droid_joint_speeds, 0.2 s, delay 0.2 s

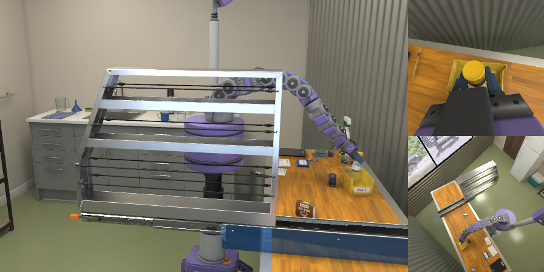R joints 18 24 -5 18 -80 -8 56, 785 -42 169, 65 29 -70, 41 -91 0, 41. Torso joints 356. Base. Camera 400 -2164 800, -20 95 -25, 98 21 0

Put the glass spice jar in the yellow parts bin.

[0.00, 0.14, 0.01, -0.09, 0.08, 0.01, -0.14, 0.67, 0.000, 0.000, 0.000, 0.00]
